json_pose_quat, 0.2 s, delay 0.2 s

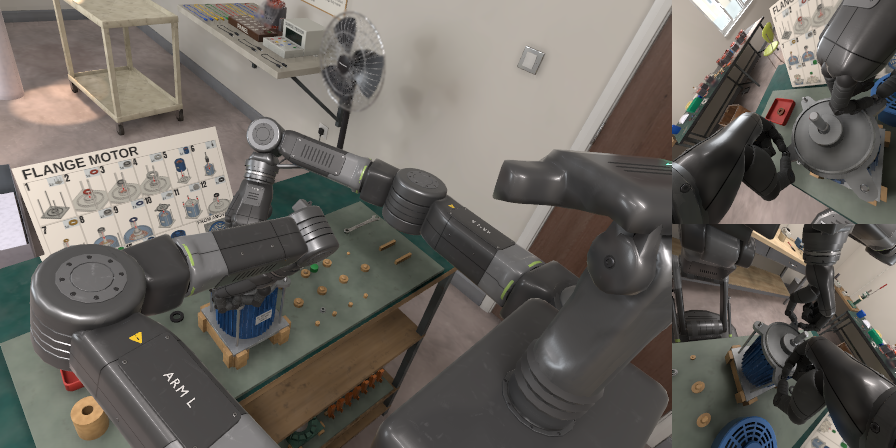R 533 -47 1043, -2 2 -100, -66 75 3, 1, tips 18 34 106, 19 57 107, 7 44 73, -10 40 65, -22 39 58. L 430 54 1042, -1 0 -100, -69 -72 1, 1, tips 18 -34 106, 19 -56 108, 7 -44 73, -10 -40 65, -21 -39 58. Base. Camera -4 337 1664, 52 -59 -62, -64 -75 17
{"right": {"position": [0.533, -0.047, 1.043], "rotation": [0.005, 0.350, -0.937, -0.013], "gripper": 0.001, "thumb": [0.018, 0.034, 0.106], "index": [0.019, 0.057, 0.107], "middle": [0.007, 0.044, 0.073], "ring": [-0.010, 0.040, 0.065], "little": [-0.022, 0.039, 0.058]}, "left": {"position": [0.430, 0.054, 1.042], "rotation": [0.002, 0.927, -0.374, -0.002], "gripper": 0.001, "thumb": [0.018, -0.034, 0.106], "index": [0.019, -0.056, 0.108], "middle": [0.007, -0.044, 0.073], "ring": [-0.010, -0.040, 0.065], "little": [-0.021, -0.039, 0.058]}, "base": [0.000, 0.000, 0.000]}

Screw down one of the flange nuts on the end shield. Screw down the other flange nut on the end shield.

{"right": {"position": [0.535, -0.048, 1.041], "rotation": [0.002, 0.148, -0.989, -0.015], "gripper": 0.000, "thumb": [0.018, 0.038, 0.104], "index": [0.019, 0.054, 0.106], "middle": [0.007, 0.044, 0.069], "ring": [-0.010, 0.040, 0.063], "little": [-0.021, 0.039, 0.056]}, "left": {"position": [0.432, 0.054, 1.042], "rotation": [-0.006, 0.831, -0.557, 0.004], "gripper": 0.000, "thumb": [0.019, -0.045, 0.101], "index": [0.021, -0.045, 0.102], "middle": [0.007, -0.044, 0.069], "ring": [-0.010, -0.040, 0.061], "little": [-0.020, -0.040, 0.055]}, "base": [0.000, 0.000, -0.001]}
